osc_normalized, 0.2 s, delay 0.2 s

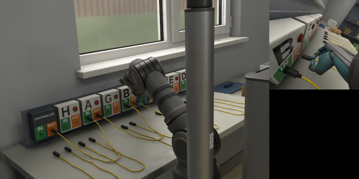R 587 -325 48, 41 -6 -91, -14 -99 0, 0, tips 14 30 91, 16 44 92, 6 38 52. Base. Camera -376 628 487, 70 -67 -25, -70 -71 -6

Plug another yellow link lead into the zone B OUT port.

[0.021, 0.001, 0.001, 0.000, 0.000, 0.000, 1.00, 0.000, 0.000, 0.000, 0.000, 0.000, 0.000, 0.000, 0.000, 0.000, 0.000, 0.000, 0.000]
